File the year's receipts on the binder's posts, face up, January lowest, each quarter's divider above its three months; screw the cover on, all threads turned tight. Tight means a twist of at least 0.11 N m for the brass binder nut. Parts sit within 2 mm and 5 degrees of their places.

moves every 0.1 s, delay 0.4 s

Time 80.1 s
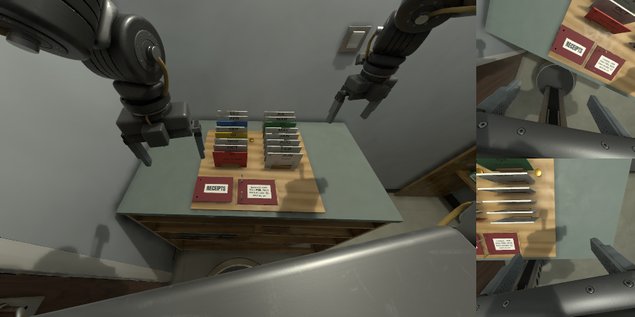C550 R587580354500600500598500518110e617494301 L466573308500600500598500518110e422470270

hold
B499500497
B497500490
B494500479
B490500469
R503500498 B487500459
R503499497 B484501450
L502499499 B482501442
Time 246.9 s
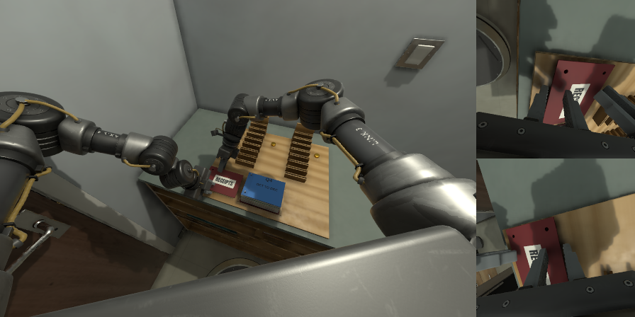C550 R482648353469591472531537588026e554559342 L474648329530591529531462587026e400552312

R498500494 L502500505
L502500504
R499500497499500501500
R498500497
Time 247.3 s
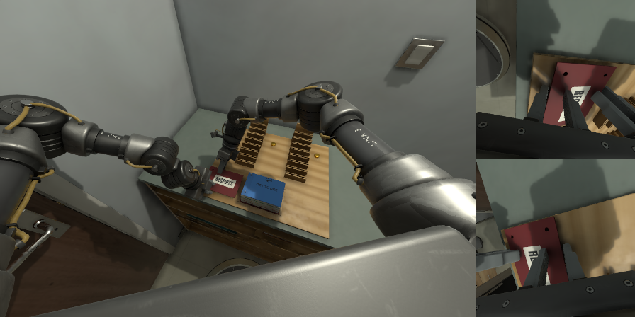C550 R481649352468591473531537588026e554560342 L474649331530591529531462587026e400553312

hold
L501500503501500499500
hold
hold
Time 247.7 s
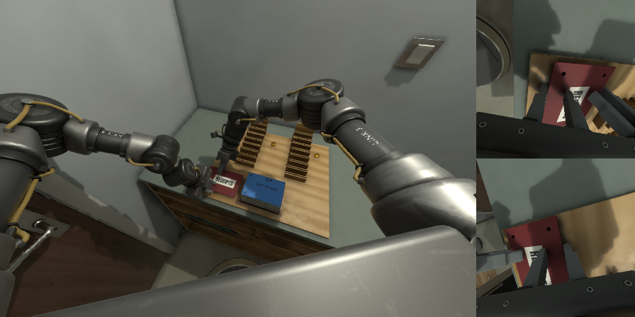C550 R482648351468591473531537588028e555560343 L475649331530591528531463588027e401552313

hold
R499494497 L501494503
R499486497 L501486503
R499470497 L501469503e500473499
R499458496 L502456502e502462498
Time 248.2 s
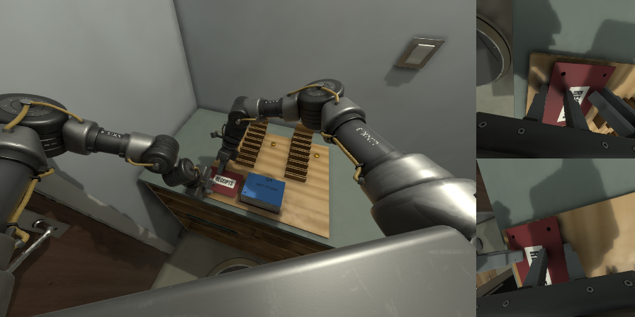C550 R481648351468591473531537588028e555560343 L475649331530591527531463588027e400553312

R504456494 L507455500e505461498
R510464492 L513464498
R520479489 L523479495
R529492486 L532491492
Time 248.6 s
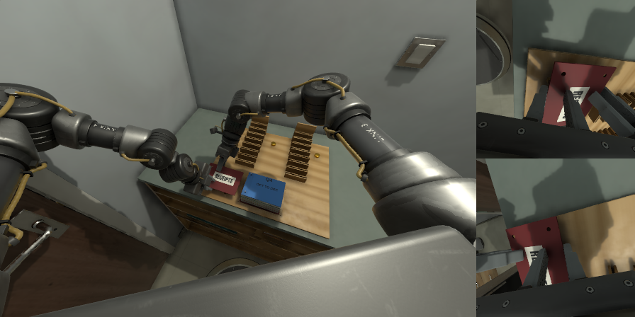C551 R482641351468591473531537588028e556556343 L475641331530591527531463588027e400548312

R537500483 L540499489
R540502481 L543500487
R541502480e543501494 L544501486
R540502480e543498493 L543500486
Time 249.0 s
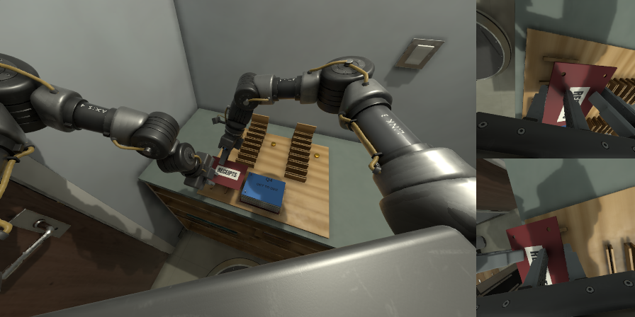C550 R488629349468591474531536588028e563547343 L481630329530591527531463588027e405535313

R541502480e542499490 L543501486
R540502480 L542501487
R536502482 L539501489
R530502484 L532500491e535499498
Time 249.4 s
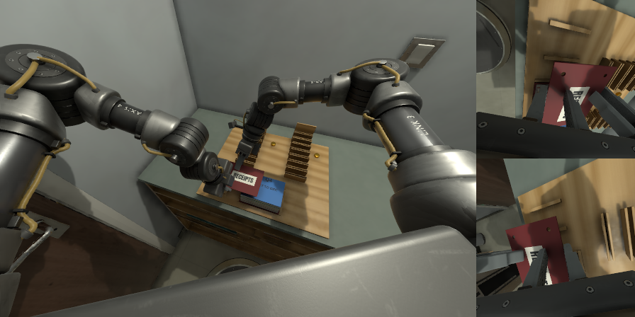C550 R503629343468591474531536588028e579547342 L496630323530591527531463588028e421535317

R519501488 L521500495e525497497
R509501492 L511500499e514498498
L504499502e504501500
hold
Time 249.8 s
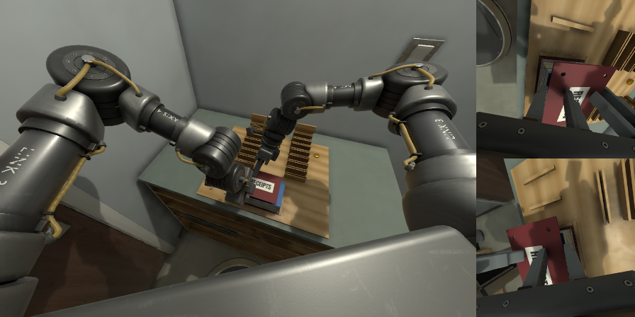C550 R520630336468591474531537588028e598548337 L513631316530592527531464588028e444536318

hold
hold
R500500496
hold
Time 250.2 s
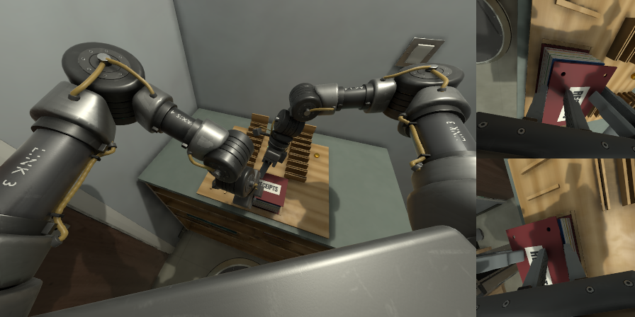C550 R523630335468591474531536588028e602548336 L516631315530591527531464588028e448535317

R499501497498500500500 L501500503501500499500
R498502497 L501501504
R499504497 L501503504501500499500
R499506497499500500500 L501504504501500499500
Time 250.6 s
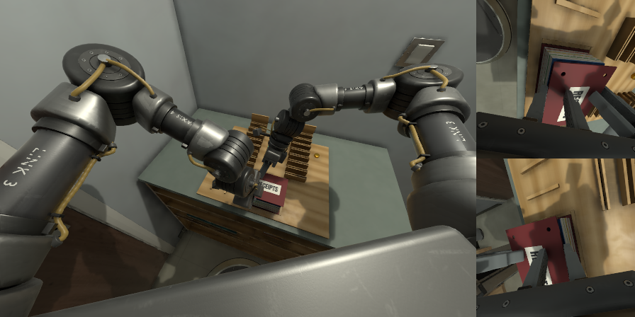C550 R523630335468591474531537588028e601548336 L516631315530591527531464588028e447535317

R499507497 L501506503
R498508496 L501507503
R498508496 L501507503
R499507496 L501505503
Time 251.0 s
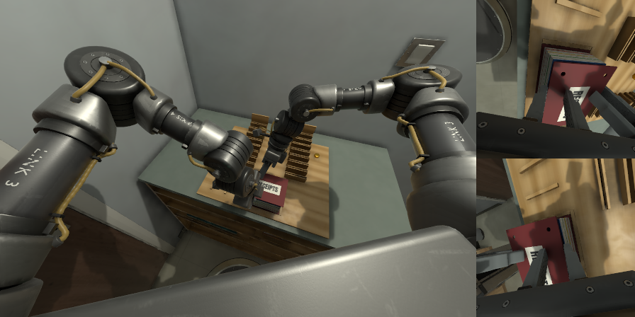C550 R523631335468591473532537587028e601548336 L517632315531591527532464588028e447536318

R499505497 L501505503
hold
hold
hold
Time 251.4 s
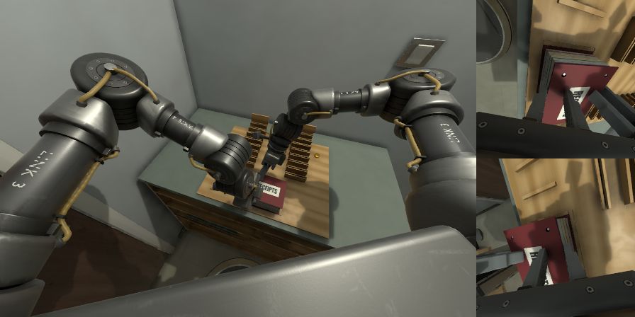C550 R523634335468591473532537587028e601550336 L517635315531591527532464588028e447539318

R500500498 L500500502
R500500500 L500500500
R501500503 L498500497
R502499506499500500500 L497498494
R502490506 L498490494
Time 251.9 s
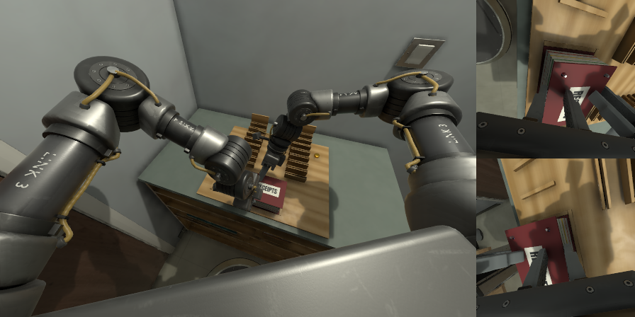C550 R523635335468591473532537587028e601551336 L517636315531591527532464588027e447540318

R501481503 L499481496
R501478502500499500500 L498478498
R502482503500496499500 L495481500499500501500
R507489514503485498500 L483489502498500503500
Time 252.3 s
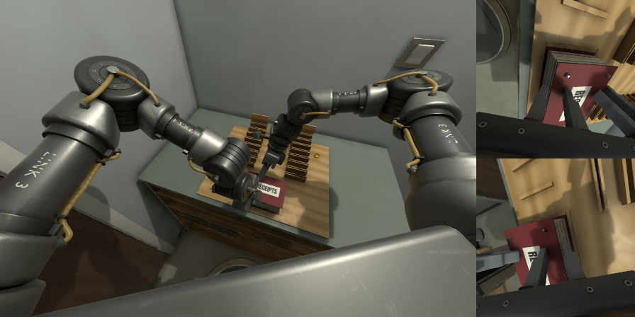C550 R524635337468591472532538587026e601551336 L516635314531591528531463587026e447540318

R512496526505474496509e471477508 L470497505497499505500
R517500538507464495500 L458502507496499507500
R519501544509457495500 L451503507496498509500e470490499
R521501547510454496500 L448502507496498509500e470488497
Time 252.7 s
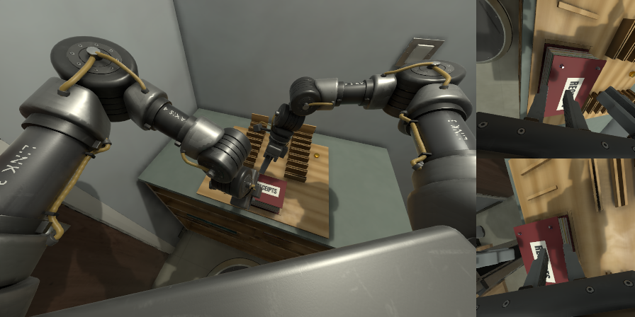C550 R524627339470591471528537588026e601546336 L514627313530591527532464588026e446533318

R522500548511454498500 L448501506495499510500
R522500549512454500500 L449502506495499510500
R521502550512453501500e479493501 L449502507495498510500
R520508551511453503500e488507503 L449502507495498509500
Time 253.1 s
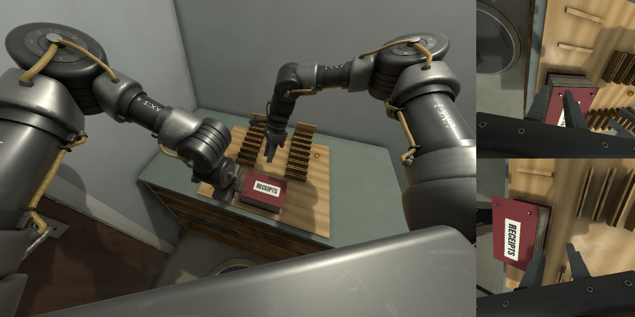C550 R533627356494596472474526593035e583534340 L495628316519596522533473590026e433528316

R518516550510454504500e498520504 L448501508495498509500
R517529548509456506500e503532505 L449501508495499509500
R515537543508460506500e503539505 L450501507495499510500
R511531530505472505500e501532504 L451501506495499509500
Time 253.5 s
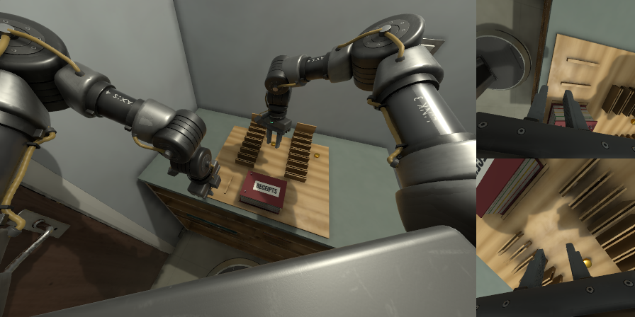C550 R540627374505599485427514567035e574531341 L476628318507598516534482592026e423526315

R506518516503485503500e501519502 L455501506495498508500
R502507506502494501500 L466500504496499506500
L480500501498499504500
L492500501
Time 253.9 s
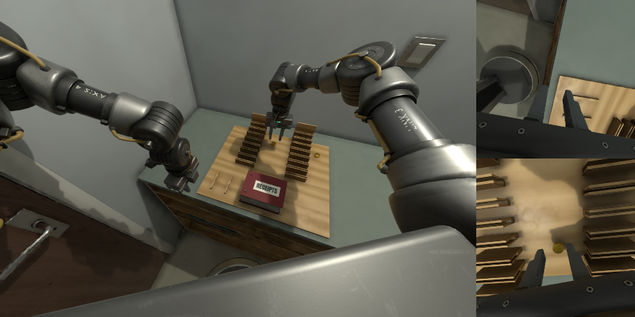C550 R546639392501600498401501513035e572544342 L453628321493599508534495594026e409523310

L499500500
L501500500
hold
hold
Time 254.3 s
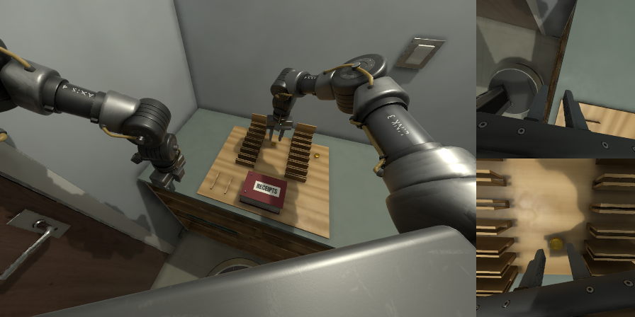C550 R547641394500600500400500508035e573547343 L444629323487599505533500594026e406523310

R500502500
R500505500
R499510500
R499515500
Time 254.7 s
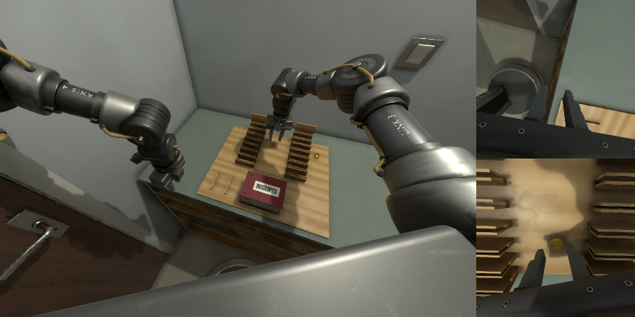C550 R547641394500600500400500508035e573547343 L444629323487599505533500594026e405523309

R499518500
R499517500e497516500
R499513500e498515500
R500508500
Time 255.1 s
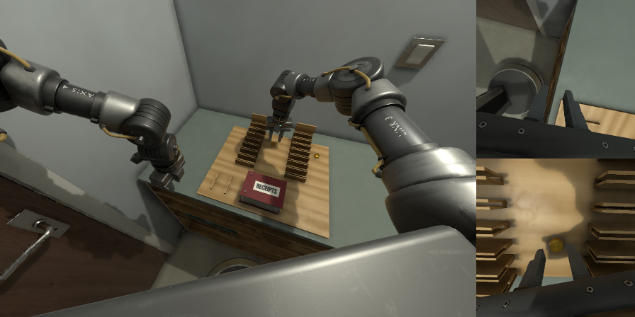C550 R547645394500600500400500508035e571550343 L444629323487599505533500594026e405523309

hold
hold
R500500500500500500465
hold
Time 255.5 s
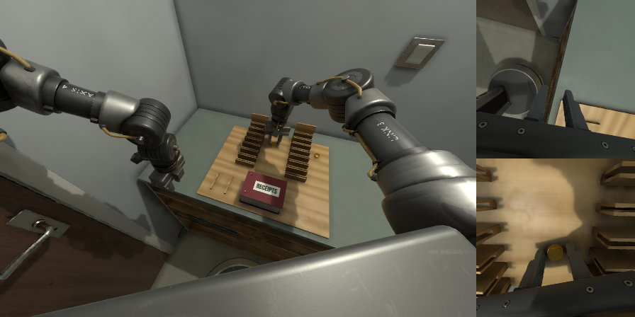C550 R547650394500600500400500508035e571554343 L444629323487599505533500594026e405523309

hold
hold
hold
hold
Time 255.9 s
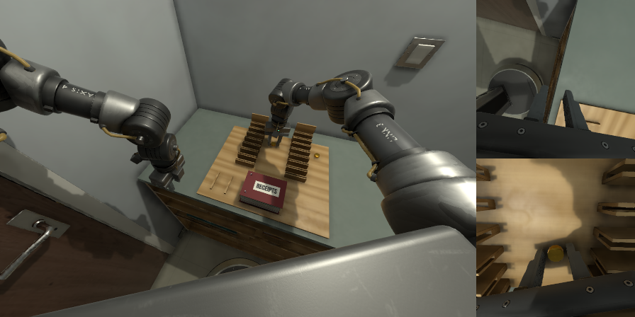C550 R547651395500600500400500508024e570555343 L444629323487599505533500594026e405523309

R500495500
R500489499500499500500
R499477498500497500500
R497465495500493500500
R491454486500478500500
R485451475500462500500
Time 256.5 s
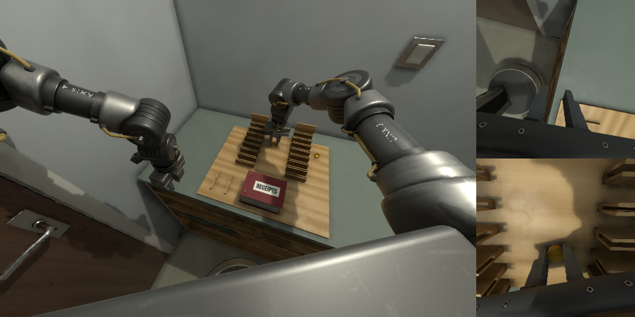C550 R547650394500600500400500508023e571554343 L444629323487599505533500594026e405523309

R481463466500449500500
R480480462499444500500
R478493461499441500500
R478499463499441500500
